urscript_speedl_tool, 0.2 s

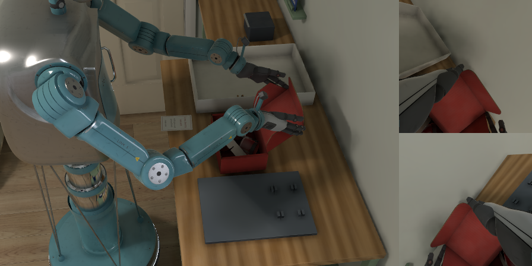R 268 1031 1083, 32 15 94, 73 59 -34, 30, tips 56 104 75, 27 143 97, 5 154 101. L 259 1032 1151, 56 15 -81, -60 -60 -52, 30, tips 55 -104 74, 27 -144 96, 6 -154 101. Base. Camera 2049, 1 73 68, 100 -1 0

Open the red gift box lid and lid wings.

speedl(in_tool([-0.031, 0.064, 0.026, 0.01, 0.00, 0.02]), a=5) # right
rq_move(184) # right
set_thumb([0.000, 0.000, 0.000]) # right
set_index([0.000, 0.000, 0.000]) # right
set_middle([0.000, 0.000, 0.000]) # right
speedl(in_tool([-0.026, -0.061, 0.028, -0.02, 0.00, -0.02]), a=5) # left
rq_move(185) # left
set_thumb([0.000, 0.000, 0.000]) # left
set_index([0.000, 0.000, 0.000]) # left
set_middle([0.000, 0.000, 0.000]) # left
set_base([0.000, 0.000, 0.00])
